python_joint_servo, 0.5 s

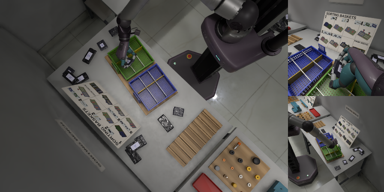R joints 57 79 27 77 31 50 -91, 507 -147 912, -19 53 -83, 87 48 11, 30, tips 16 16 109, 16 77 109, 6 45 63, -10 43 56, -22 42 51. Torso joints 865. Base. Camera 607 217 1972, -7 -15 -99, -89 45 0
arm.servo_j([0.990, 1.376, 0.466, 1.336, 0.542, 0.879, -1.580])
arm.gripper.move(0.030)
arm.move_thumb(0.016, 0.016, 0.109)
arm.move_index(0.016, 0.077, 0.109)
arm.move_middle(0.006, 0.045, 0.063)
arm.move_ring(-0.010, 0.043, 0.056)
arm.move_little(-0.022, 0.042, 0.051)
torso.move(0.865)
base.move(0.000, 0.000, 0.000)

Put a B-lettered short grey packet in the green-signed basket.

arm.servo_j([0.975, 1.534, 0.371, 0.924, 0.634, 1.024, -1.259])
arm.gripper.move(0.015)
arm.move_thumb(0.016, 0.025, 0.107)
arm.move_index(0.017, 0.068, 0.107)
